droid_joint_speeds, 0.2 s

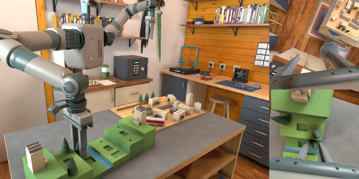R joints 88 86 -108 92 -90 70 -59, 447 -654 39, 1 1 -100, -90 43 0, 41. L joints -5 124 30 119 -50 92 -140, 388 400 435, 0 0 -100, 0 -100 0, 128. Torso joints 781. Base. Camera 835 -1153 470, -32 90 -29, 94 35 4

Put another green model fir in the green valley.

[0.18, 0.09, 0.22, 0.19, -0.02, 0.40, 0.11, 0.68, 0.00, 0.00, 0.00, 0.00, 0.00, 0.00, 0.00, 0.00, 0.000, 0.000, 0.000, 0.00]
